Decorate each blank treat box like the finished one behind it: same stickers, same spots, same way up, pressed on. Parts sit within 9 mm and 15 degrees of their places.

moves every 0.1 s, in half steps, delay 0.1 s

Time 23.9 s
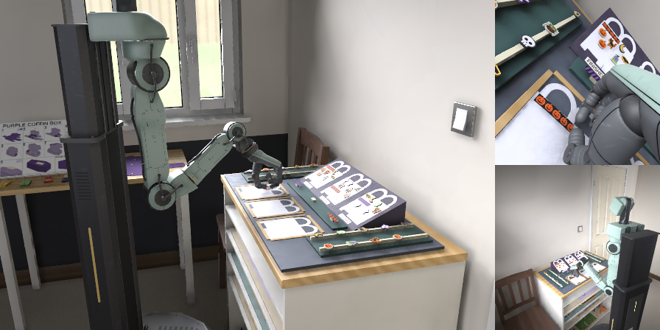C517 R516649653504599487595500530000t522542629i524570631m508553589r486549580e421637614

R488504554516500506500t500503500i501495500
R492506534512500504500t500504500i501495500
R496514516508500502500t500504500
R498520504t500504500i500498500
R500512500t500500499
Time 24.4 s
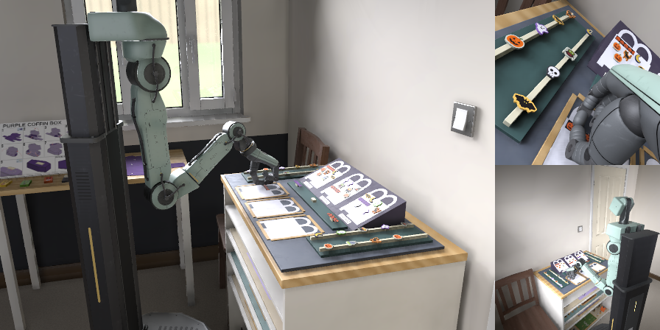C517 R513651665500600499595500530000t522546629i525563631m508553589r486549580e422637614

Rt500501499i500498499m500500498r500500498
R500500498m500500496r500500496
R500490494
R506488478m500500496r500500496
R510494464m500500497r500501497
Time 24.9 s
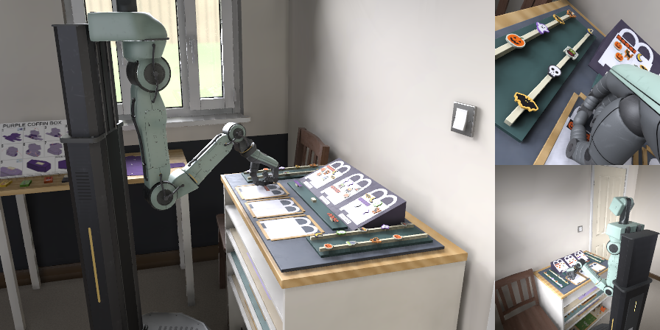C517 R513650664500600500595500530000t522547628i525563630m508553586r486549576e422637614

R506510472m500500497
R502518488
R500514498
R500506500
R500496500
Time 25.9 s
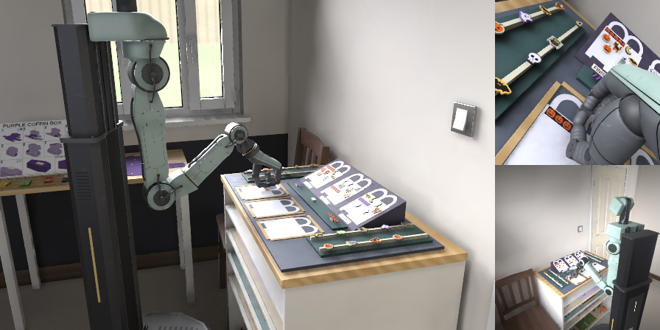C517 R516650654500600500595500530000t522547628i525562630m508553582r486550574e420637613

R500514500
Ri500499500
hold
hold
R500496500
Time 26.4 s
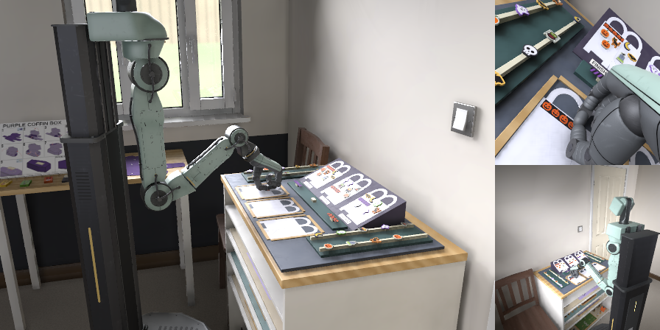C517 R516652654500600500595500530000t522547628i525562629m508553582r486550574e419637613

R502484500
R522472500t501499500i500502500m500500502r500499501
R544468500500502498500t500494500i499508500m500499504r500499504
R570472499500504498500t500492501i498511500m500498505r500499506
R588476497502504496500t500493500i499510500m500499504
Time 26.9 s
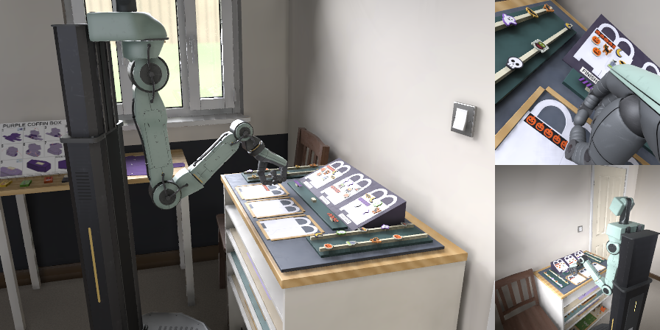C517 R523646654501600500596499529000t522544628i525567630m508552585r487549576e426637615

R594480497502504494500t500496500
R588486495500504494500m500501502
R568498495500504496500
R542508498
R518508500
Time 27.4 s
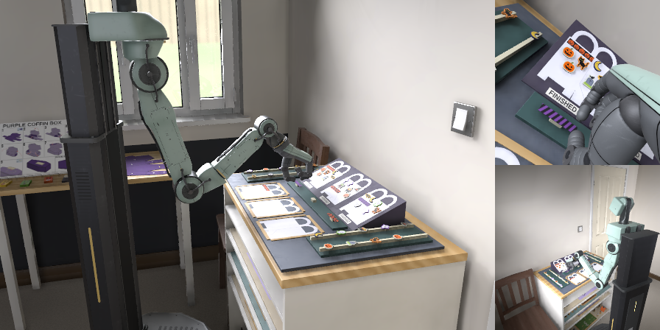C517 R546643653503600501597497525007t522538629i524575630m508552589r486549580e446633621

hold
R500498500
hold
R500502500
R500512500502500498500
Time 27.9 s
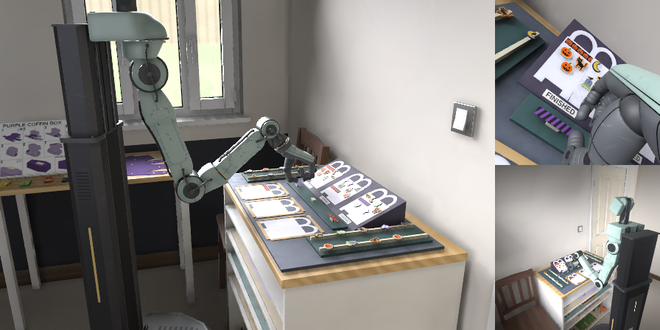C517 R547644653504600501597496525007t522538629i524575630m508552589r486549580e446633621

R498520502
R498518500
R500512500
R502508500
R500504500
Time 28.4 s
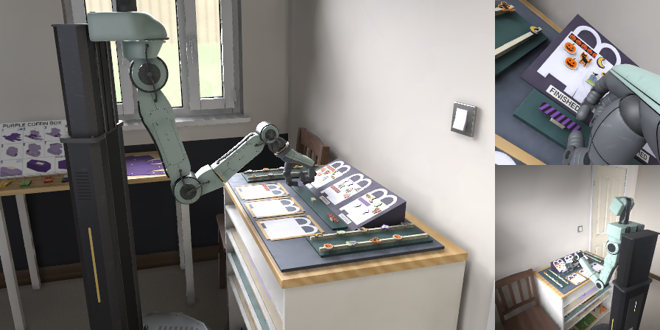C517 R547648653505600502597495525007t522538629i524575630m508552589r486549580e444634620

hold
R500500500t500503500i499499500
Rt500506500i500496500
Ri500496501
Ri500496500
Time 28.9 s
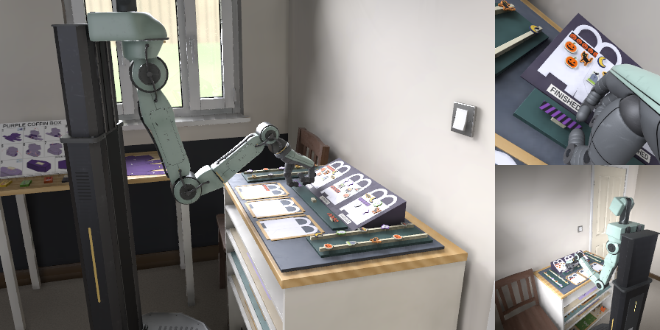C517 R547648653505600502597495525000t522543629i524572630m508552589r486549580e444634620

Rt500502500i500496500
Rt500498500i500499500
Rm500500499r500500499
Rt500500499i500498499m500500498r500500498
hold
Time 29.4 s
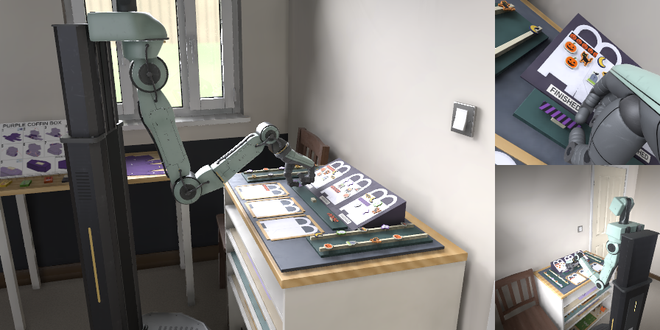C517 R547648653505600502597495525000t522542628i524570631m508552588r487549579e444634620

Rm500500498r500500498
Ri500499500
R500498500
hold
R500496500
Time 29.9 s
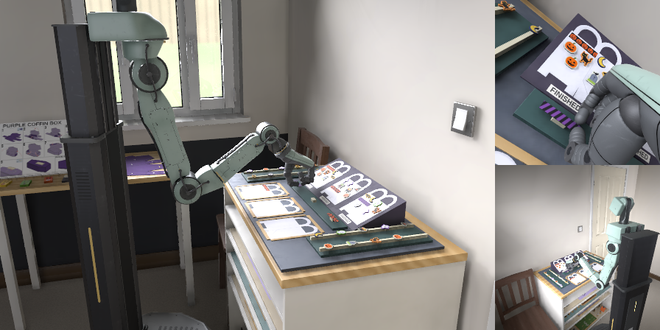C517 R547648653505600502597495525000t522543628i524569631m508552587r487549577e444634620

R500496500
R500494500t500501500
R500494500
R500494500
R500492500
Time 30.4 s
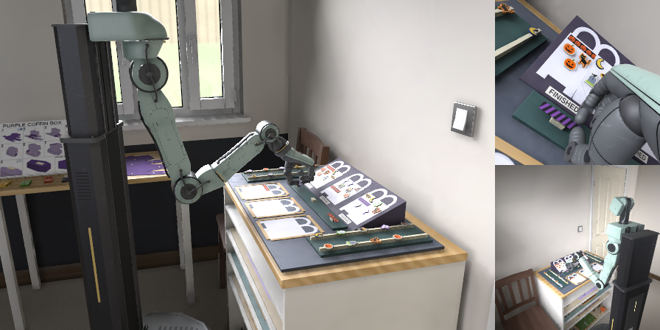C517 R547646653505600502597495525000t522543628i524569631m508552587r487549577e444634620

R500490500
R498488496
R494486472498500500500
R488484446496498498500
R481490420496498500500
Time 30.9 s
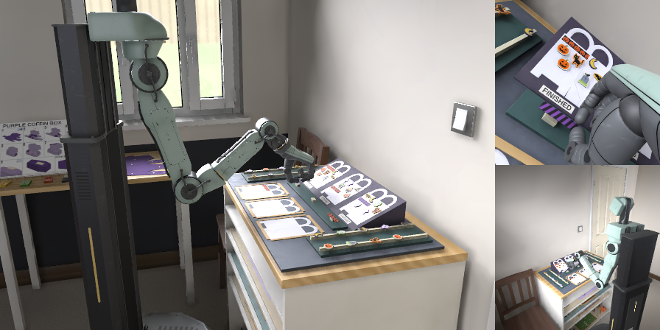C517 R546643649505600500597495526000t522543628i524569631m508552587r487549577e445634620

R479494404494500500500
R479498398492500500500
R479500398490500502500
R479502398490500502500
R477504398490500500500
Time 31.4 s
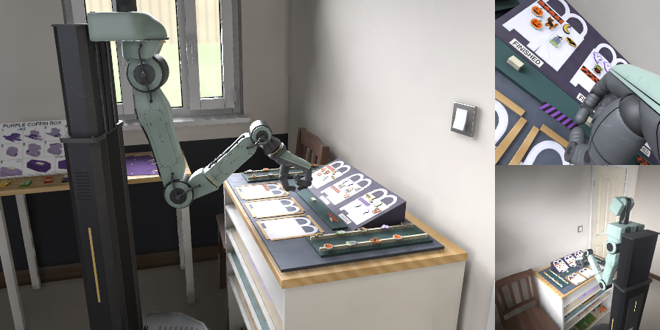C517 R540642622506600494596496527000t522543628i524569631m508552587r487549577e439635614

R477502398490500500500
R479502398490500500500
R479506398490502500500
R479508398492502502500
R479508400492500502500
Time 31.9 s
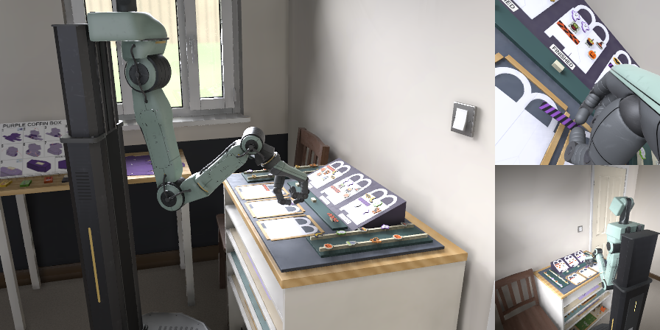C517 R533643590506599486596498527000t522543628i524569631m508552587r487549577e436636608

R479508404492500500500
R483512426
R490514452
R496508476
R500502494
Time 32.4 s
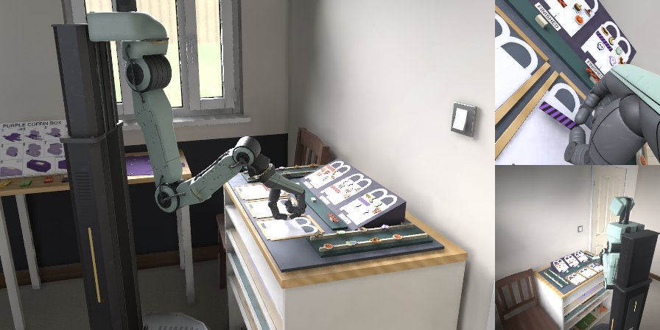C517 R529646572506598483596499527000t522543628i524569631m508552587r487549577e435636605

hold
hold
R500508502498498500500
R500514504498496500500
R500514502
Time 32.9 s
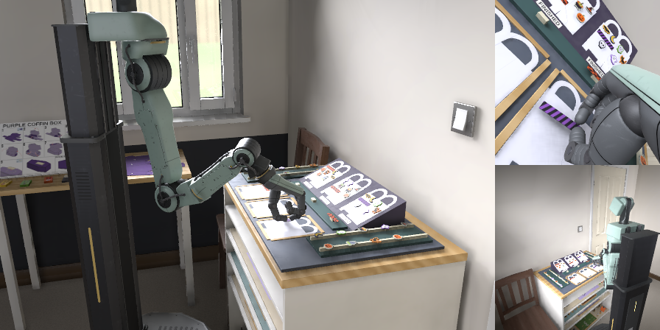C517 R530648572506598482596499528000t522543628i524569631m508552587r487549577e435636605

R500512500
R500512498
R500512498
R500508498
R500504500
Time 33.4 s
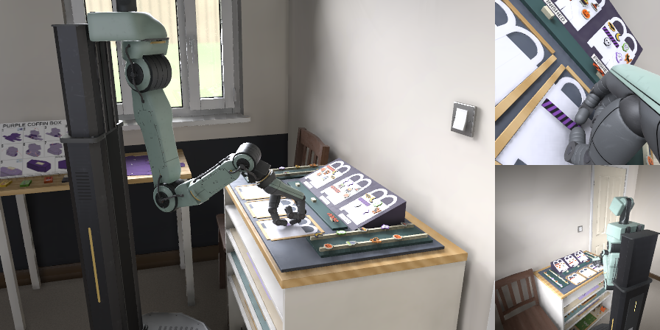C517 R530651572506598482596499528000t522543628i524569631m508552587r487549577e433636606

R500502500
Rt500499500i500501500
R498500500
Rt500498500i500502500
R500500500t500498500
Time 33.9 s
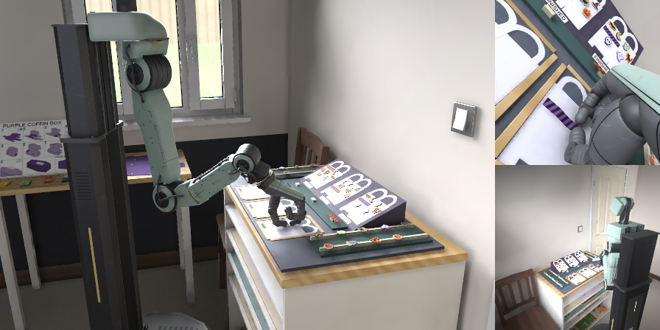C517 R529651572506598482596499528000t522542628i524570631m508552587r487549577e433636606

Rt500497500i500502500
hold
hold
Rt500501500
R498500500
